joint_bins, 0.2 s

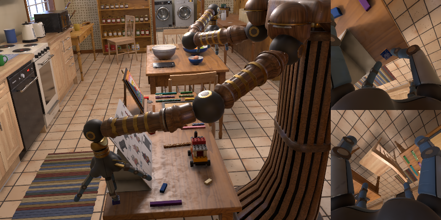R joints 32 76 69 96 -77 -112 -133, 259 -852 1074, 0 0 -100, 98 18 0, 195, tips 0 -110 179, 109 0 179, 0 109 179, -109 0 179. L joints 46 75 -94 54 83 -86 -66, 780 478 813, -14 -4 -99, -24 97 0, 44, tips 0 32 179, 146 0 157, 0 -32 178, -146 0 158. Torso joints 330. Base. Camera 510 1501 1598, 5 -92 -39, -100 -3 -4

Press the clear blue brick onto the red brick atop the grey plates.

128 128 128 128 128 128 128 255 128 128 128 128 128 128 128 128 128 128 128 128 127 127 128 126 127 129 127 58 128 128 128 128 128 128 128 128 128 128 128 128 128 128 128 128
